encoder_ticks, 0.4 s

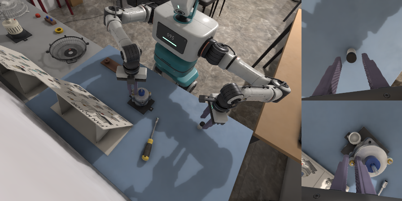R joints 106 0 -90 68 -75 96 26, 468 53 1056, -1 0 -100, -68 73 1, 15. L joints 103 92 -84 123 100 -106 -14, 311 415 1025, 0 0 -100, -72 -69 0, 47. Torso joints 369. Base. Camera 757 398 1715, -41 -32 -85, -70 71 8
3252,2044,1027,2822,1198,3141,2349,15,3222,3094,1088,3444,3187,842,1887,47,369,0,0,2048

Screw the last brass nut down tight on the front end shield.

3255,2031,1028,2820,1194,3140,2364,14,3222,3094,1089,3445,3188,841,1888,47,369,0,0,2048
